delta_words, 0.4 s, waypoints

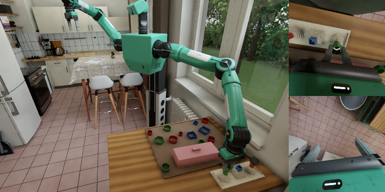R -555 48 1289, 0 100 0, 75 0 -66, 110. L 399 662 502, 0 100 1, -97 0 -25, 27. Base. Camera 757, -1 45 89, 100 2 0

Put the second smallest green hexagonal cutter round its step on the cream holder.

R right 0 tipaway 0 L down 4 away 1 tipaway 0 close 6 B500500500
